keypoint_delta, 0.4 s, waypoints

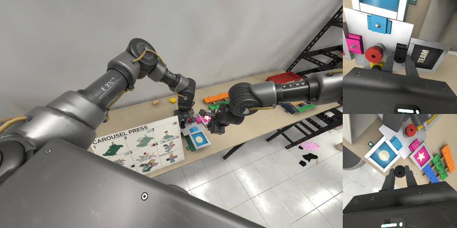R 210 525 331, -3 94 34, 14 -33 93, 27. L 73 625 422, 0 100 1, -95 0 -31, 28. Base. Head 20 52. Camera 729, 0 78 62, 100 0 0

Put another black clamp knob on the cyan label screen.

R500500500504491525497509475 L501500500509500464492500536 B500500500 E499500
